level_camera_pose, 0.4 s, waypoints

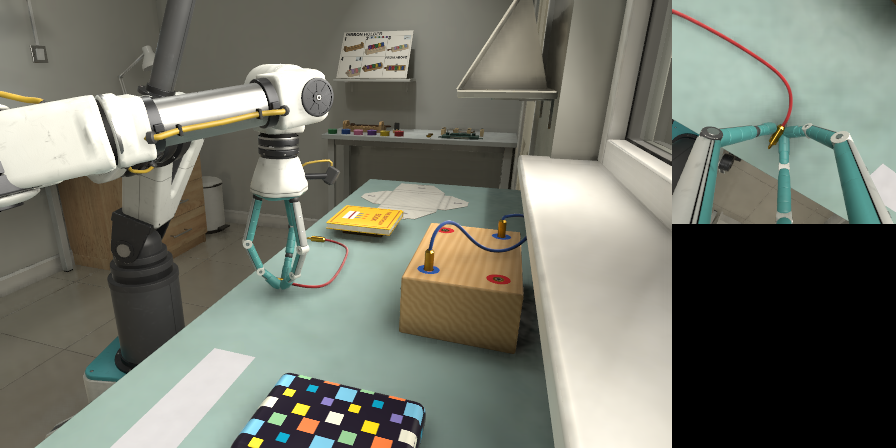R -89 318 655, -2 100 0, -24 -1 -97, 6, tips 0 -18 199, 5 3 199, -4 3 199. Base. Camera 340, 0 32 95, 100 0 0
R478580414498600500476499403006t500500500i500500500m500500500 B500500500

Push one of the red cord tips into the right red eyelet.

R478571414498600500476499403000t500507498i492495497m508495497
